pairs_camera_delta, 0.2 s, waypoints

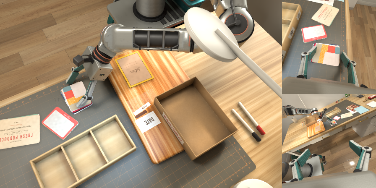R -348 -575 840, 30 93 20, -94 32 -10, 144. L -235 -7 847, -60 62 51, -45 -79 42, 97. Camera 1532, 6 -47 -88

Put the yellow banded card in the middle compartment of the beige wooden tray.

R: position x=+0 y=+0 z=+0 grip=+1 | L: position x=+0 y=+1 z=+1 rotation rx=+0.4 ry=+0.0 rz=+0.0 grip=-17
